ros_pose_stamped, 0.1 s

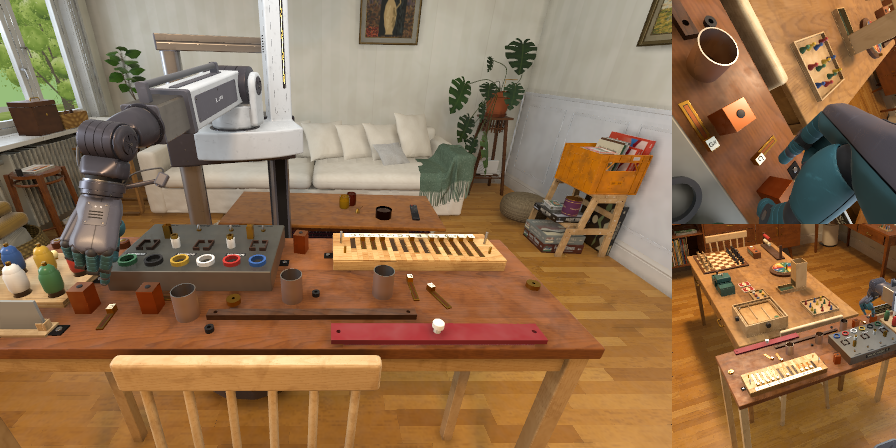R 626 -286 83, -28 -23 -93, 96 -12 -26, 22, tips 15 17 122, 16 72 123, 6 36 87, -9 31 78, -18 32 70. Base. Camera 1240 -68 426, -84 31 -44, 34 94 2
pose: {position: {x: 0.6259, y: -0.2857, z: 0.0833}, orientation: {x: -0.726, y: -0.663, z: 0.183, w: 0.012}}
gripper: {position: 0.0223}
thumb: {thumb_x: 0.0150, thumb_y: 0.0168, thumb_z: 0.1223}
index: {index_x: 0.0155, index_y: 0.0722, index_z: 0.1231}
middle: {middle_x: 0.0061, middle_y: 0.0359, middle_z: 0.0868}
ring: {ring_x: -0.0087, ring_y: 0.0311, ring_z: 0.0781}
little: {little_x: -0.0181, little_y: 0.0321, little_z: 0.0699}
base: {forward: 0.0000, left: 0.0000, turn_left: 0.000}

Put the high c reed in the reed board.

pose: {position: {x: 0.6356, y: -0.2842, z: 0.0812}, orientation: {x: -0.755, y: -0.640, z: 0.138, w: -0.046}}
gripper: {position: 0.0149}
thumb: {thumb_x: 0.0150, thumb_y: 0.0238, thumb_z: 0.1223}
index: {index_x: 0.0145, index_y: 0.0690, index_z: 0.1232}
middle: {middle_x: 0.0061, middle_y: 0.0358, middle_z: 0.0868}
ring: {ring_x: -0.0088, ring_y: 0.0309, ring_z: 0.0766}
little: {little_x: -0.0175, little_y: 0.0326, little_z: 0.0704}
base: {forward: 0.0000, left: -0.0001, turn_left: 0.000}
